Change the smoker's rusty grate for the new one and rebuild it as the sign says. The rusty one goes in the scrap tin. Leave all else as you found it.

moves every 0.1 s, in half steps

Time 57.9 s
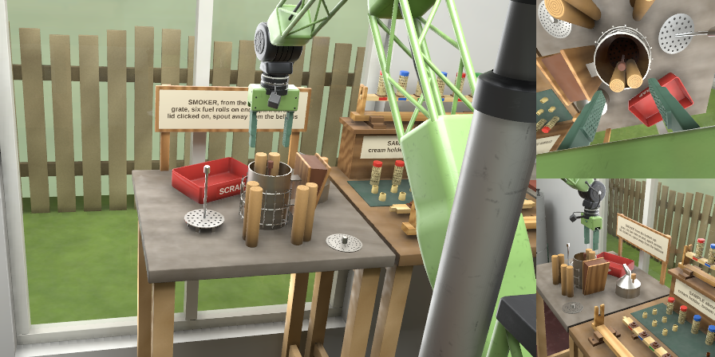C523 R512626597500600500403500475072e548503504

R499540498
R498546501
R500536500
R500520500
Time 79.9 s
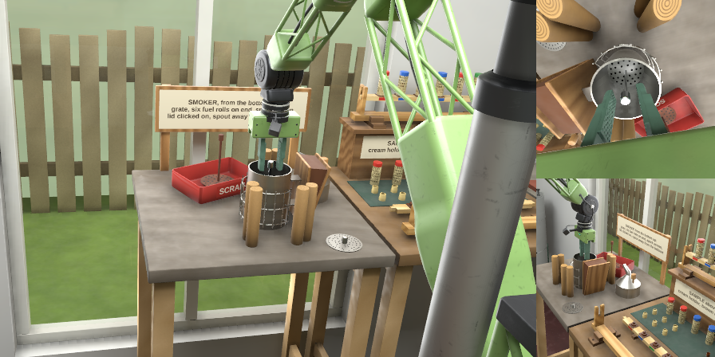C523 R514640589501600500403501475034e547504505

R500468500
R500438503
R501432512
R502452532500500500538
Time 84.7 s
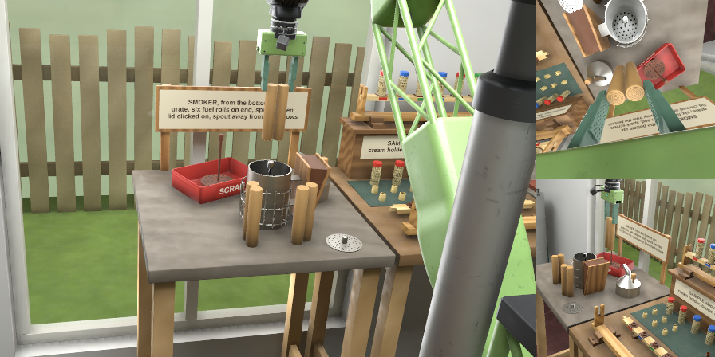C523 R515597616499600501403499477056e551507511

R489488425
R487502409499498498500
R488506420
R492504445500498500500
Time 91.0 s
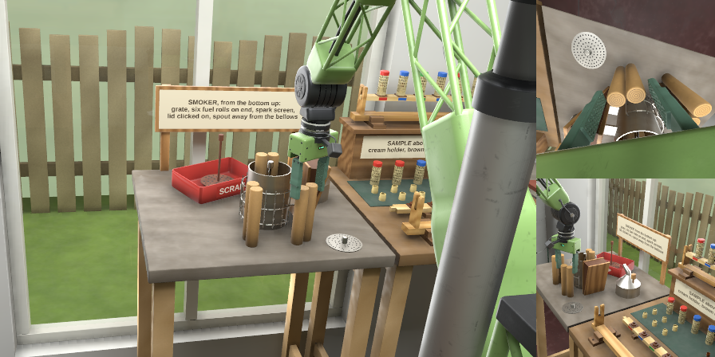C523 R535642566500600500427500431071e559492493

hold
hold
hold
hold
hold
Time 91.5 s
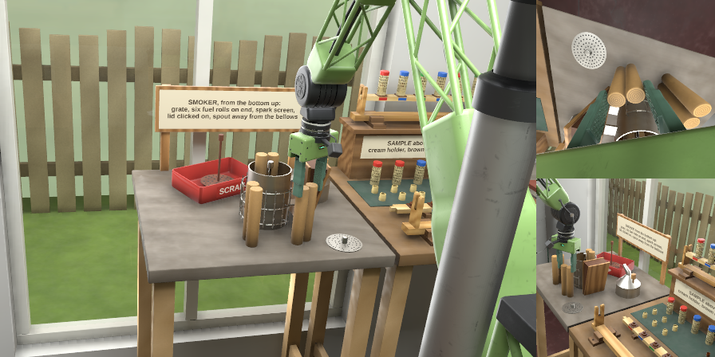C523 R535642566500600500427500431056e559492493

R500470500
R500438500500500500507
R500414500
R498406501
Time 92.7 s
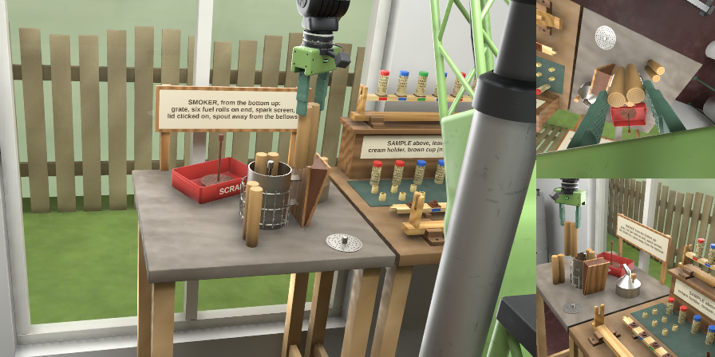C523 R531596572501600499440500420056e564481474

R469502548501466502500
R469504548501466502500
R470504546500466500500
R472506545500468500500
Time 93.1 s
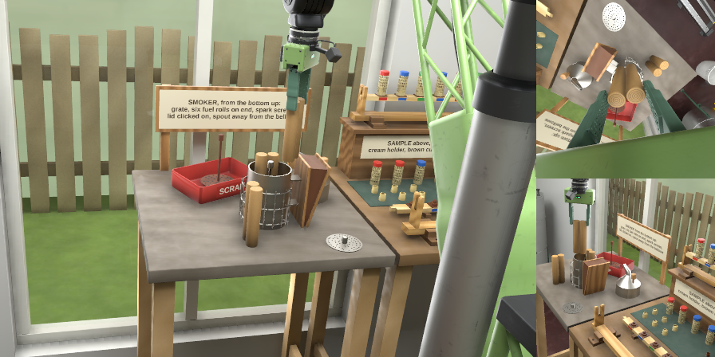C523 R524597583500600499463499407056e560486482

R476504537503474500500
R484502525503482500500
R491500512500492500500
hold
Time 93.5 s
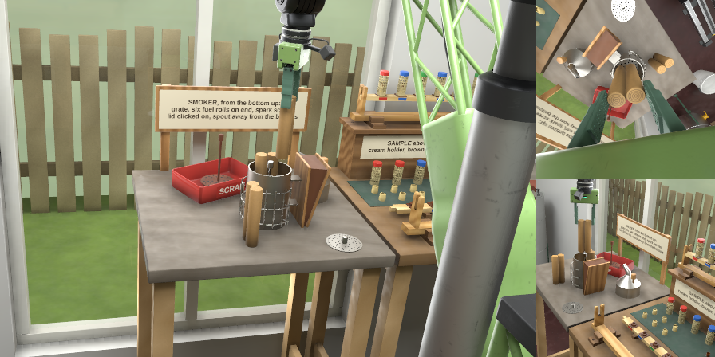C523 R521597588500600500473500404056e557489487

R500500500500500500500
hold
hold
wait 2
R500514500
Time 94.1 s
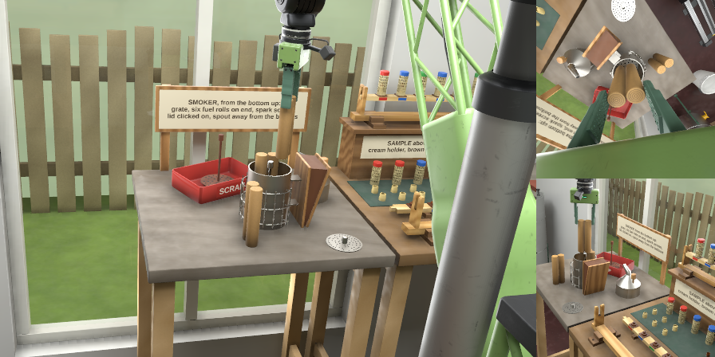C523 R521597587500600500473500404056e557489487

R502528499
R503540500
R500550500
R498562501
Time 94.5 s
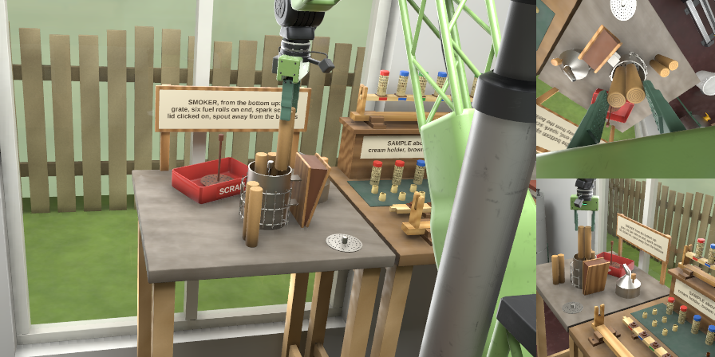C523 R521606587500600500473500404056e556491490

R500572500
R502584499
R500590500
R498580501
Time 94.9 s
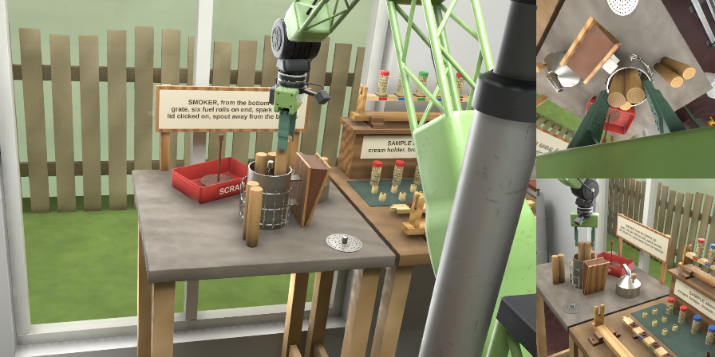C523 R521624588500600500473500404056e553496497

R500564500
R500544500
R502528499
hold
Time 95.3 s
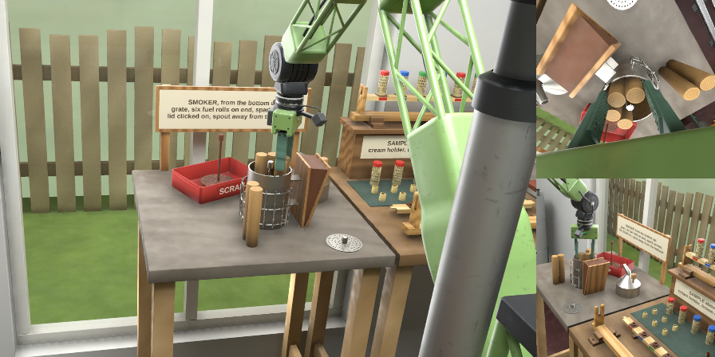C523 R521635587500600500473500404056e552500502

R500502500
hold
hold
R500500500501500502512
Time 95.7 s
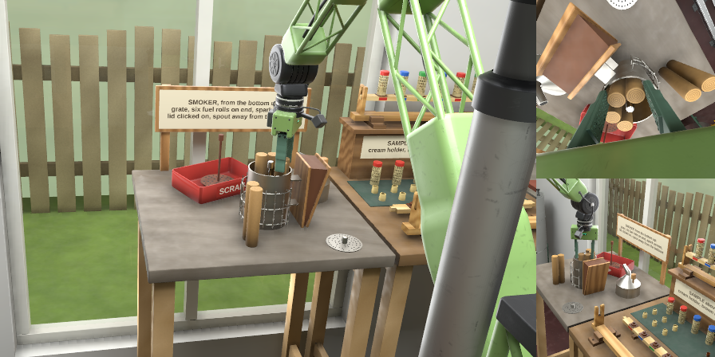C523 R521636587500600500473500404056e552500502

hold
R500498500500500500500
hold
hold
hold
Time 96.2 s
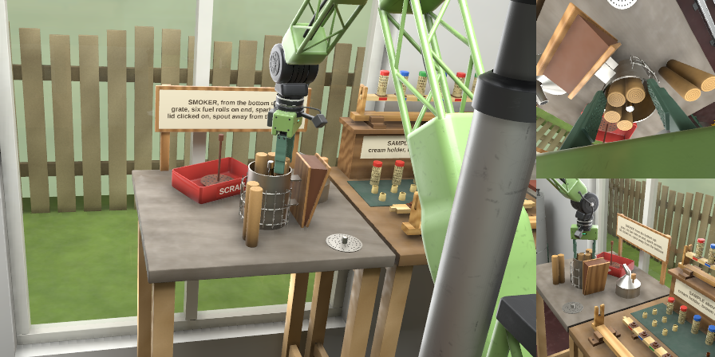C523 R521635587500600500473500404068e552500502

R500474500
R499448498
R493446488500494500500
R484468477500486500503
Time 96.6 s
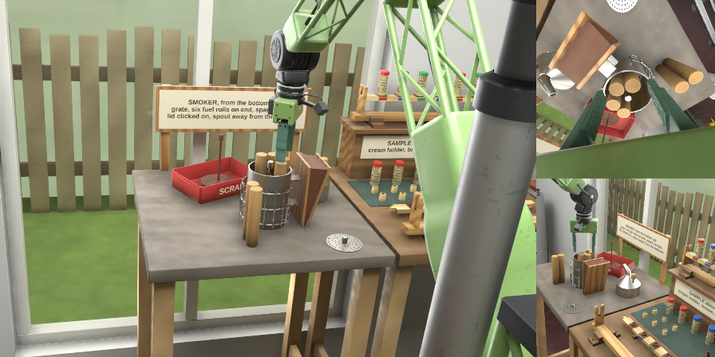C523 R521627586500600500475500403068e553497498

R475488459500476500500
R467504445500470500500
R462512439500466500500
R462512439500466500500
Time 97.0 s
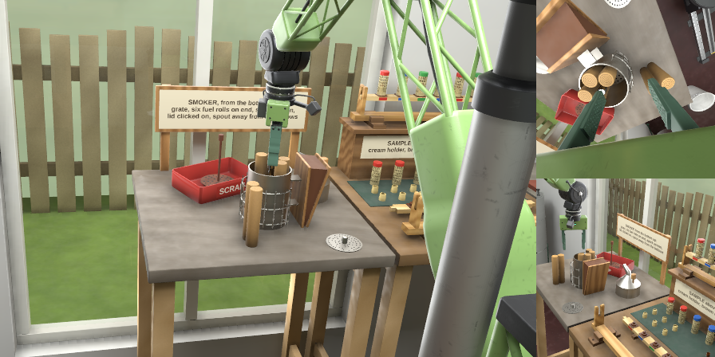C523 R514627575500600501497501400071e550493491

R462512439499466498500
R463512440499468498500
R470508452498474501500
R480506468498482501500
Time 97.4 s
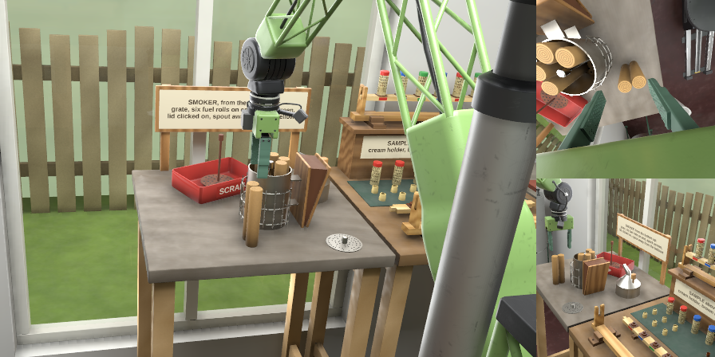C523 R506629563500600500520500402071e546490484

R490506485500490500500
hold
hold
R500500500
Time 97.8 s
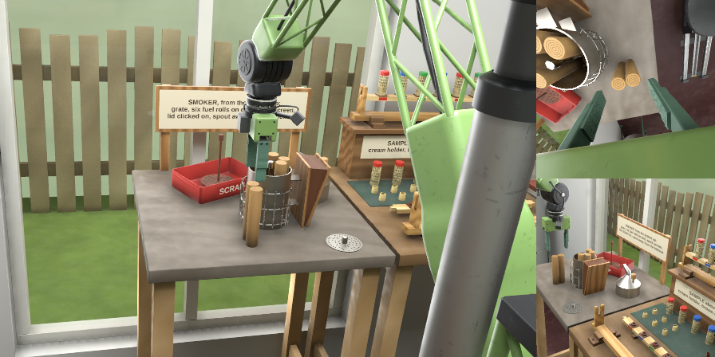C523 R505630561500600500525500403071e545490483

hold
hold
hold
R500516500498498501500
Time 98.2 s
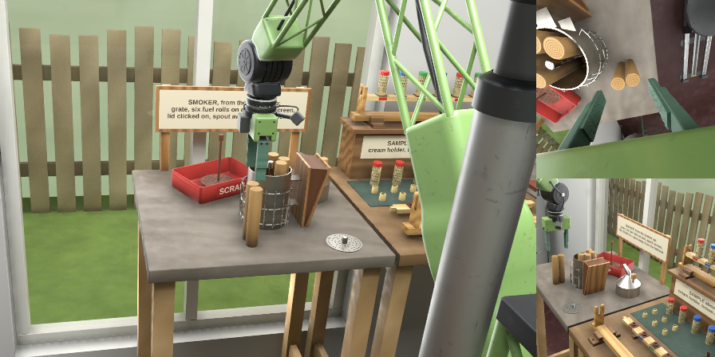C523 R505630560500600500525500403071e545490483

R497532500498496501500
R498542501
R500540500
R500536500
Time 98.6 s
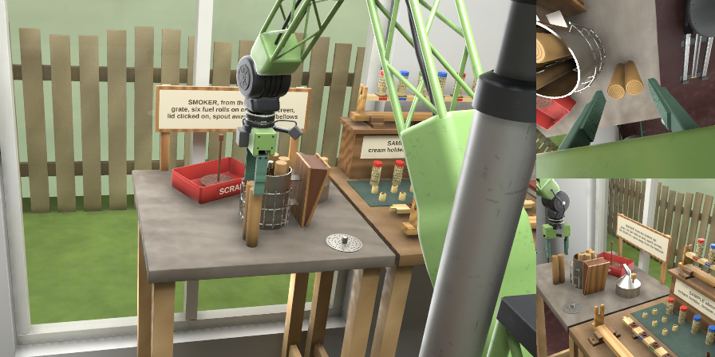C523 R504639561500600500526500404071e543493488

R500528500
R502514499
R500504500
hold
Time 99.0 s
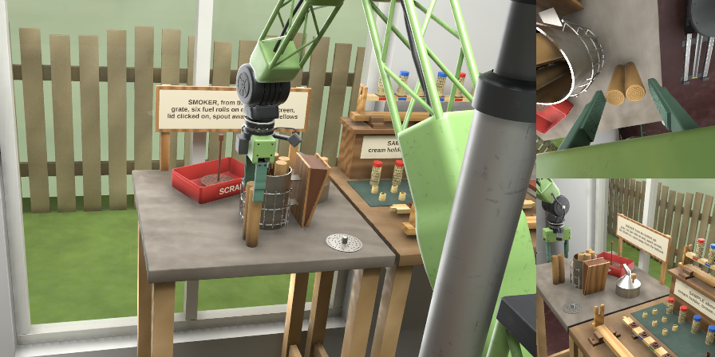C523 R504642560500600500526500404071e542495490

R500500500500500500482
hold
hold
hold
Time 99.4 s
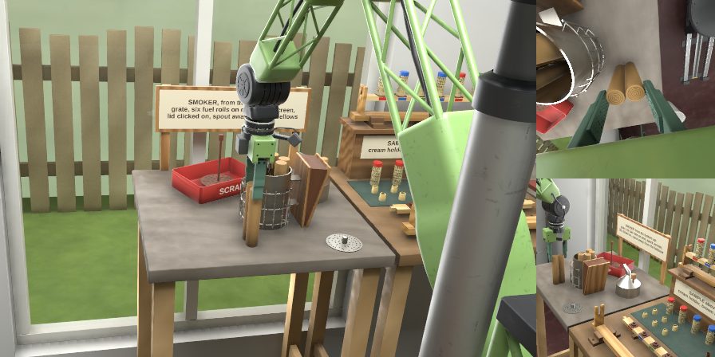C523 R504642560500600500526500404056e542495490

hold
hold
R500472500
R500440500500500500507
R500416500
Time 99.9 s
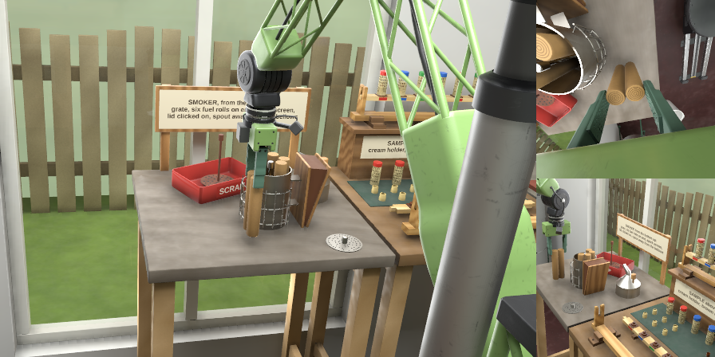C523 R504633560499600500526500404056e544492486

R500410500
R500402500
R500400500
R500404500
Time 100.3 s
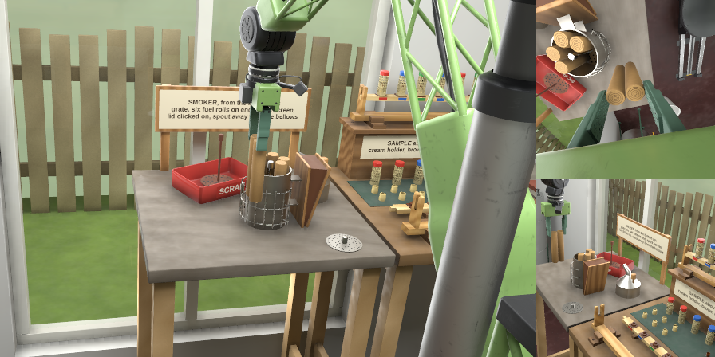C523 R504611561500600500526500404056e549485476

R500410503500498500500
R501428512500492500500
R504452525500486500500
R508476539500478500500
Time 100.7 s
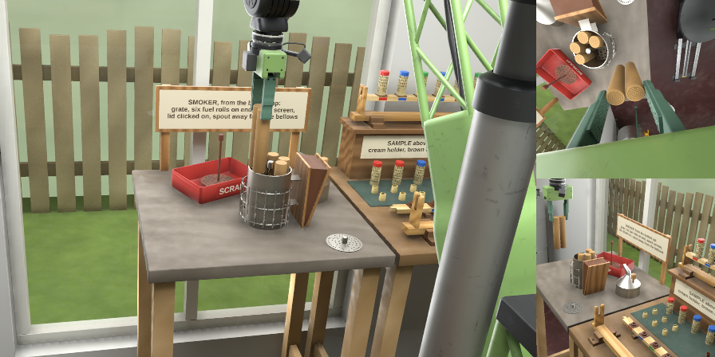C523 R505597564500600500534500406056e552482471

R508492549500470500500
R508502555500466500500
R509504554500466500500
R509506554502468499500
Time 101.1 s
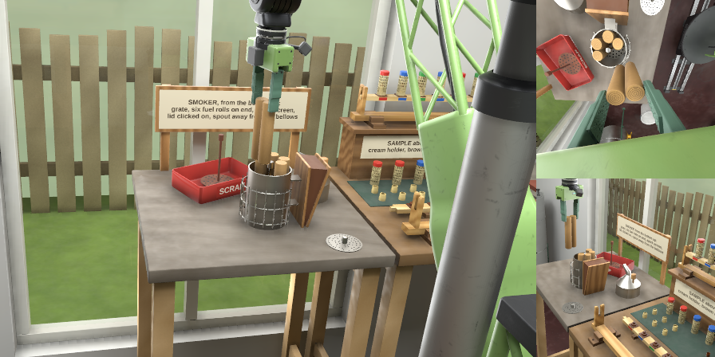C523 R507597576500600499557500418056e552486479

R510504551502470499500
R508504539500476500500
R505502529500482500500
R501500514
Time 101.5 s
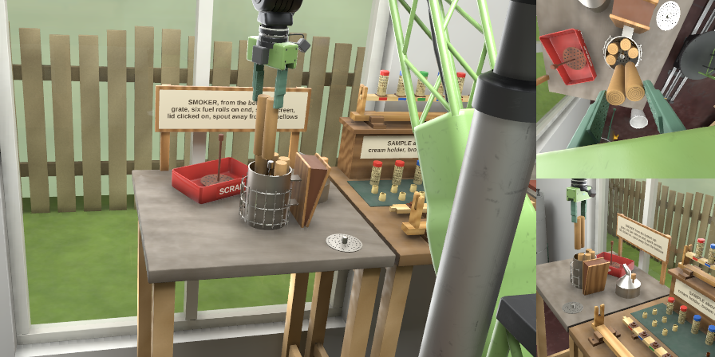C523 R509597584500600499570499429056e551490486

hold
hold
hold
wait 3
R499512498501498502500
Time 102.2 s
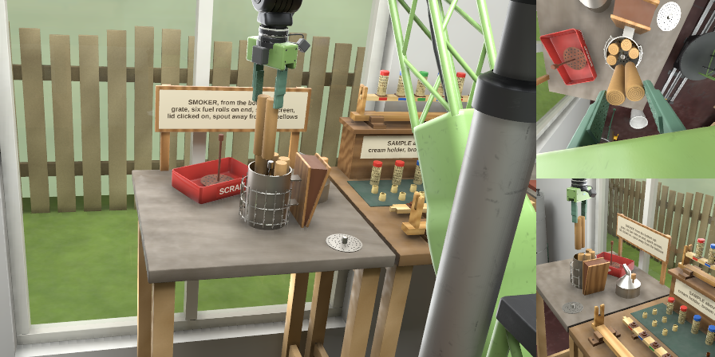C523 R509598584500600500570500429056e551490486

R500526497
R500540497
R500550500
R500562500
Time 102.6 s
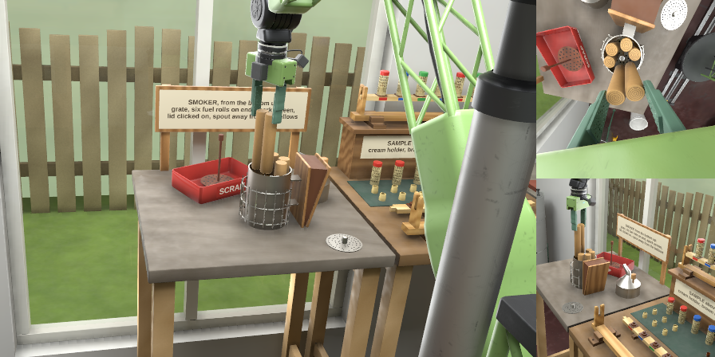C523 R509608584500600500571500429056e550492489

R500570500
R500584500
R498590501
R500582500
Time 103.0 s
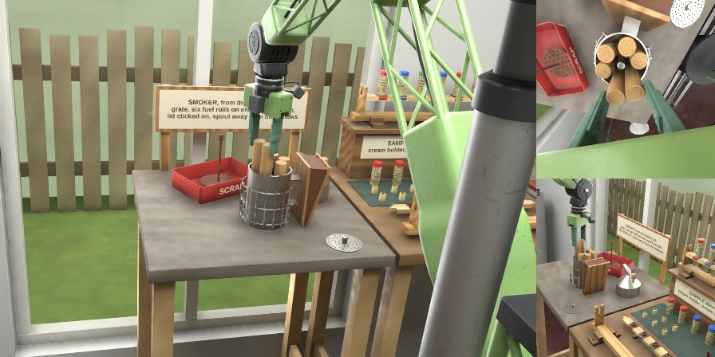C523 R508627584500600500571500429056e547497496

R502566499
R500544500
R500528500
R500512500
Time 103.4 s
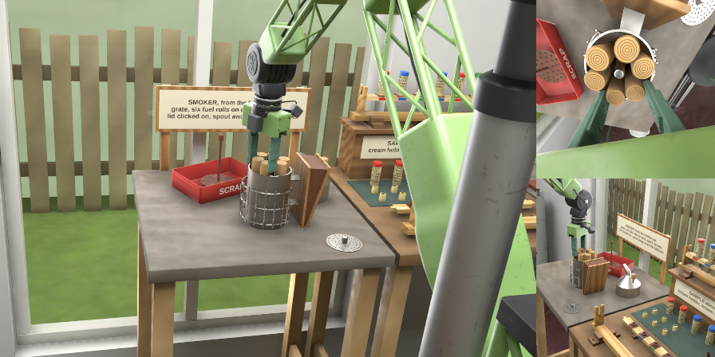C523 R509636584500600500571500429056e545501500

R500502500
hold
hold
R500500500500500500512
hold
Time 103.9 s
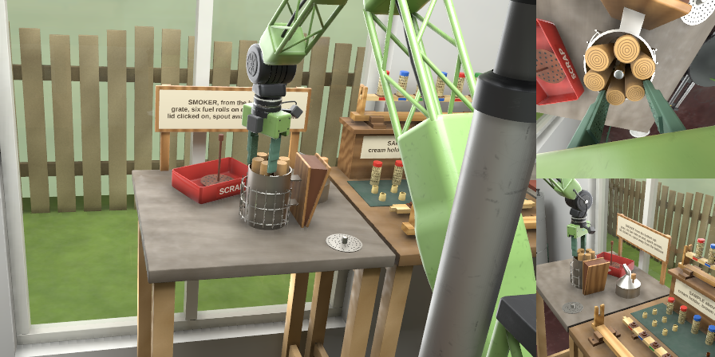C523 R509636584500600500571500429056e545501500

hold
hold
hold
hold
R500470500
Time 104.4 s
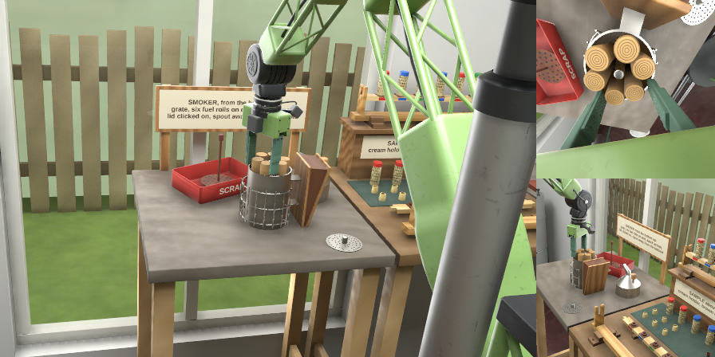C523 R509636584500600500571500429068e545501500

R503444500500500500462
R518444494500502500500
R534464488500506500500
R562478479500510500500
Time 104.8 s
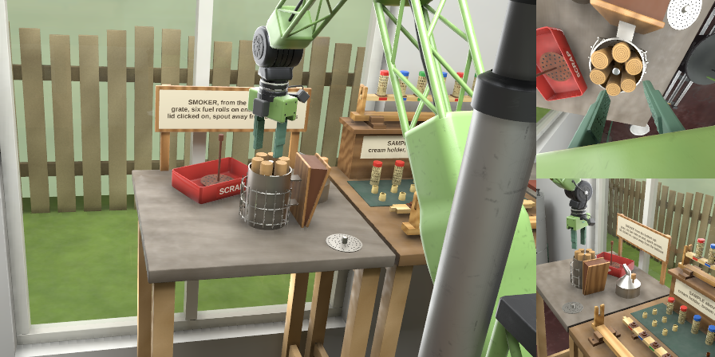C523 R512625583500600500569501428048e549496495

R585492472500512500500
R597500472500514500500
R598500469499514498500
R599500468499514498500
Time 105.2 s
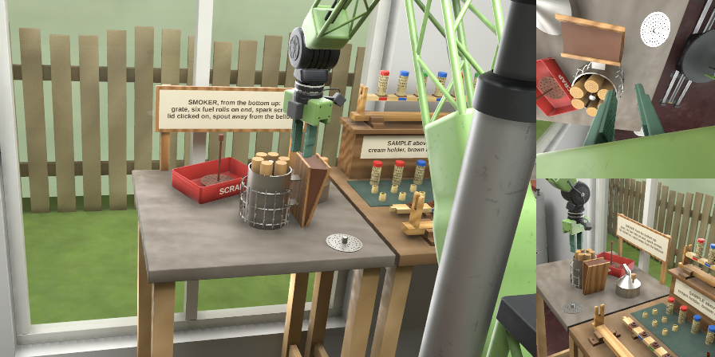C523 R533624576500600500561501421030e560489489

R598502469500516500500
R596502470500514500500
R589510471499512498500
R568534480499510498500
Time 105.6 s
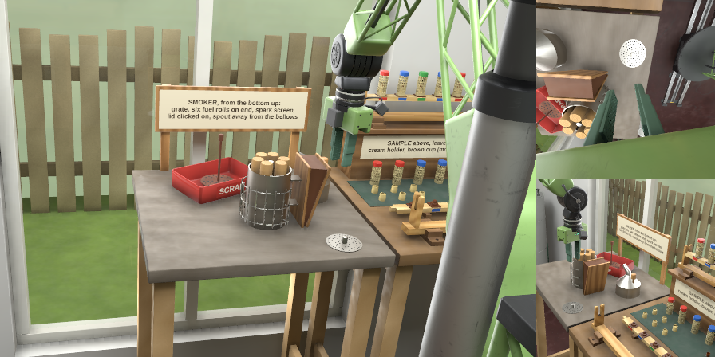C523 R554625569499600500552501415030e571485484

R544558485500508500500
R522582493
R508596497
R500604500
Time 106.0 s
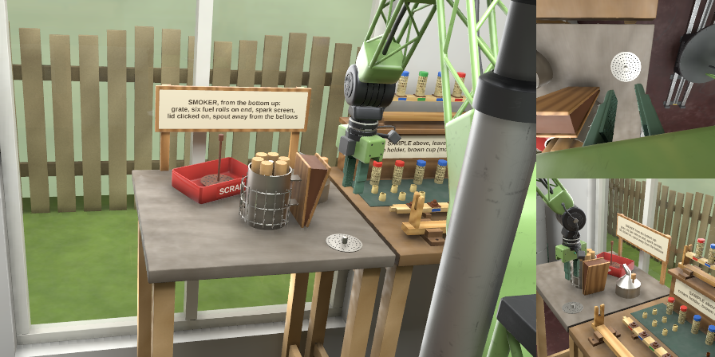C523 R560642567499600500549501413030e573490493

R500598500
R500576500
R500554500
R500526500
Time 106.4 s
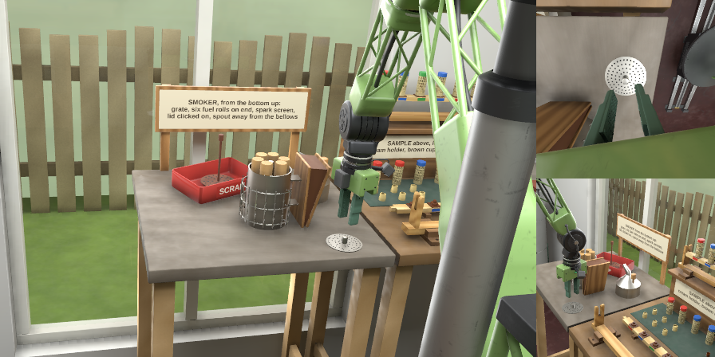C523 R560660567499600500549501413030e571499506

R500508500
hold
hold
hold
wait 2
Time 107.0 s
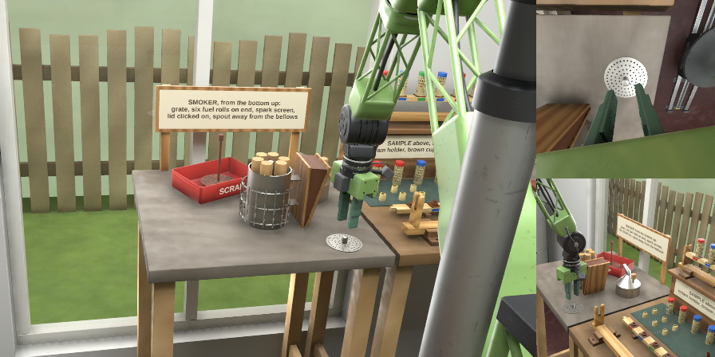C523 R560661567499600500549501413030e570500506

R501516502499500498500
R501532502
R500540503
R500538500500502500500
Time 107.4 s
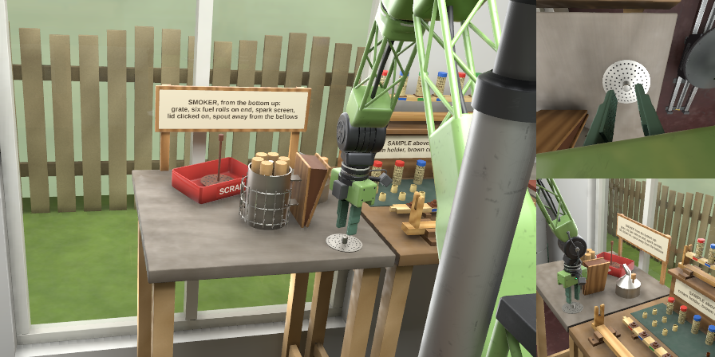C523 R560667567500600500549500413030e570503511

R500536500
R499528498
R500514497
hold
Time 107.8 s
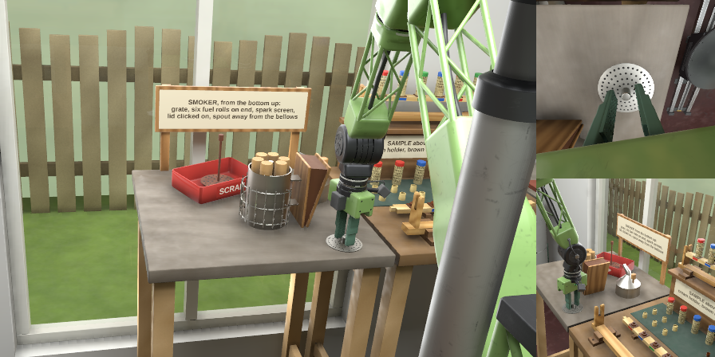C523 R560673567500600500549500413030e569507515

hold
R500498500500500500479
hold
R500500500
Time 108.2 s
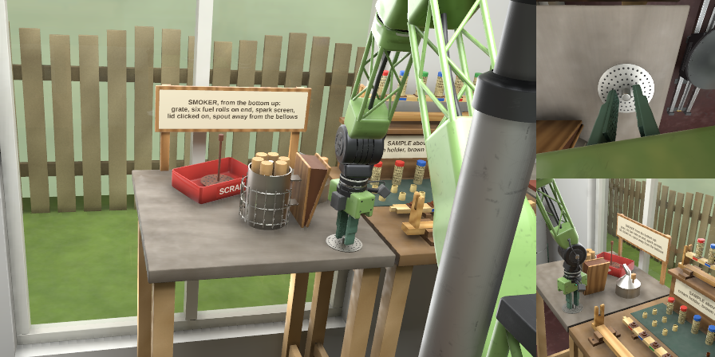C523 R560672567500600500549500413018e569507515

hold
hold
hold
R500500500500500500495
hold
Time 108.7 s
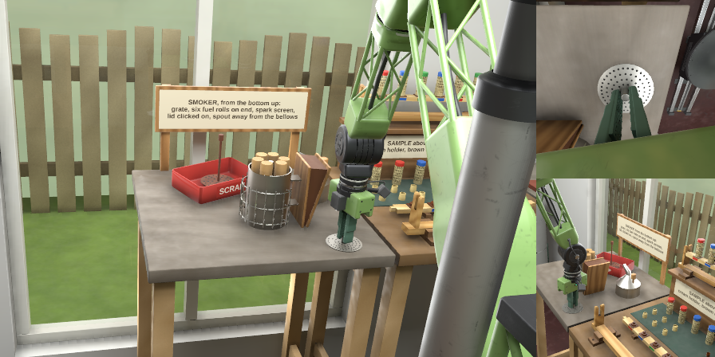C523 R560673567500600500549500413013e569507515

hold
hold
hold
R500472500
R500440500
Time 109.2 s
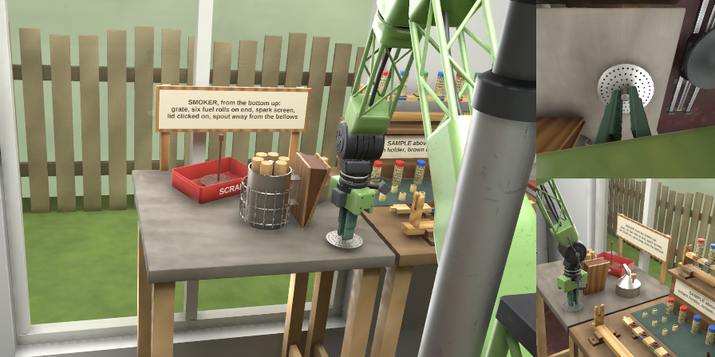C523 R560668567500600500549500413013e569505513

R500416500
R498408501
R500400500
R502400499
